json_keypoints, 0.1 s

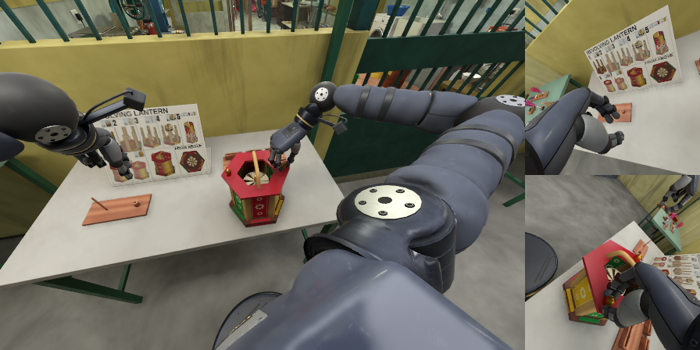R 360 -364 208, 1 1 -100, 31 95 1, 13, tips 15 31 125, 24 58 125, 6 59 126, -10 41 66, -22 39 60. L 526 3 315, 0 0 -100, -100 2 0, 21, tips 15 -29 125, 23 -64 126, 7 -65 126, -10 -41 66, -22 -39 59. Base. Camera 109 -52 610, 49 -44 -75, -66 -75 0
{"right": {"points": [359.3, -364.4, 328.0, 355.3, -379.2, 207.8, 365.4, -347.9, 208.1], "thumb": [15.0, 30.8, 124.7], "index": [24.3, 58.2, 125.4], "middle": [6.1, 59.2, 125.7], "ring": [-9.5, 40.8, 65.6], "little": [-21.5, 38.9, 59.8]}, "left": {"points": [525.6, 3.1, 435.0, 505.6, 3.4, 315.0, 546.2, 2.6, 315.1], "thumb": [15.4, -28.9, 124.7], "index": [23.3, -64.5, 125.7], "middle": [6.6, -64.5, 125.5], "ring": [-9.6, -40.6, 65.7], "little": [-21.5, -38.7, 59.2]}, "base": [0.0, 0.0, 0.000]}

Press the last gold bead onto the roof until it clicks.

{"right": {"points": [359.2, -364.9, 327.6, 355.7, -378.2, 207.5, 364.7, -350.1, 207.7], "thumb": [15.0, 35.2, 123.7], "index": [23.2, 59.7, 125.3], "middle": [6.0, 59.2, 125.2], "ring": [-9.5, 40.8, 64.6], "little": [-21.2, 39.2, 59.1]}, "left": {"points": [525.4, 2.7, 435.0, 505.4, 3.0, 314.9, 546.0, 2.3, 315.0], "thumb": [15.3, -29.0, 124.7], "index": [23.3, -64.4, 125.7], "middle": [6.6, -63.9, 125.5], "ring": [-9.6, -40.7, 65.8], "little": [-21.4, -38.6, 59.2]}}
